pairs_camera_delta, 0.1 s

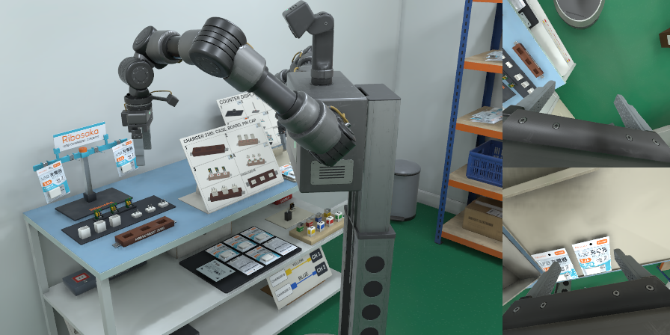R 193 -108 2400, 20 96 19, 72 -28 63, 99. L -279 -39 1364, 2 93 38, 4 37 -93, 110. Base. Camera 1703, -2 -93 -38

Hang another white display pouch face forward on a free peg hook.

R: position x=+37 y=+28 z=-16 rotation rx=+0.0 ry=+0.1 rz=+0.1 | L: position x=-1 y=+0 z=+0 | base forward=+0 left=+0 turn_left=+0.0
